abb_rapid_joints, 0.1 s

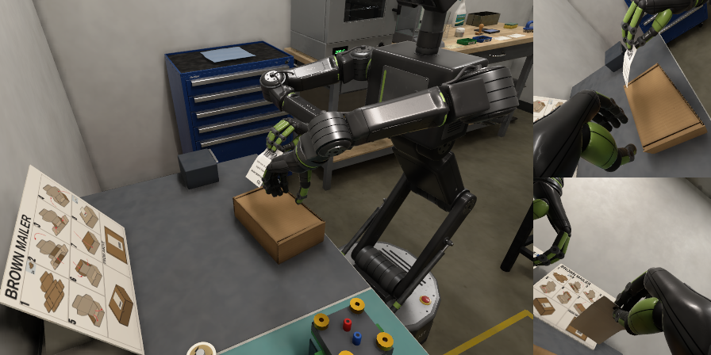R joints 79 30 -106 126 -30 -102 100, 513 -60 211, 90 0 -44, 44 0 90, 0, tips 16 44 123, 22 54 125, 4 54 125, -12 51 121, -27 51 109. L joints 116 25 -130 60 -20 62 108, 592 130 209, 3 0 -100, -12 99 -1, 34, tips 15 -23 124, 21 -72 125, 4 -73 125, -12 -73 122, -28 -75 109. Torso joints 420. Base. Camera 964 651 687, -42 -71 -56, -85 53 -3
T_ROB_R: MoveAbsJ [78.8,29.6,-106.1,125.9,-30.3,-101.8,99.5], vmax, fine, tool0;
T_ROB_R: g_MoveTo 0.0;
T_ROB_R: Set_thumb [15.8,43.6,123.3];
T_ROB_R: Set_index [21.6,54.4,125.3];
T_ROB_R: Set_middle [4.3,53.8,125.3];
T_ROB_R: Set_ring [-12.3,51.4,120.7];
T_ROB_R: Set_little [-27.4,51.1,109.5];
T_ROB_L: MoveAbsJ [115.9,24.5,-129.8,59.6,-19.9,62.0,108.0], vmax, fine, tool0;
T_ROB_L: g_MoveTo 33.9;
T_ROB_L: Set_thumb [15.4,-23.4,123.8];
T_ROB_L: Set_index [20.9,-71.8,125.2];
T_ROB_L: Set_middle [4.0,-72.8,125.1];
T_ROB_L: Set_ring [-12.1,-73.0,121.7];
T_ROB_L: Set_little [-28.0,-75.3,109.2];
Set_torso [420.5];
Set_base [0.0,0.0,0.0];

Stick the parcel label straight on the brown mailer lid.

T_ROB_R: MoveAbsJ [78.5,21.6,-104.0,121.0,-28.3,-102.5,97.7], vmax, fine, tool0;
T_ROB_R: Set_thumb [16.5,56.1,118.3];
T_ROB_R: Set_index [20.6,44.3,121.3];
T_ROB_R: Set_middle [4.3,49.2,122.7];
T_ROB_R: Set_ring [-12.1,51.7,121.1];
T_ROB_R: Set_little [-27.4,51.0,109.5];
T_ROB_L: MoveAbsJ [114.9,23.1,-129.1,56.7,-20.4,65.0,108.1], vmax, fine, tool0;
T_ROB_L: g_MoveTo 36.6;
T_ROB_L: Set_thumb [14.5,-20.8,124.3];
T_ROB_L: Set_index [21.8,-72.8,125.2];
T_ROB_L: Set_middle [4.2,-72.1,125.1];
T_ROB_L: Set_ring [-12.1,-72.8,121.7];
T_ROB_L: Set_little [-27.8,-76.0,109.2];
Set_base [-0.2,0.0,0.0];
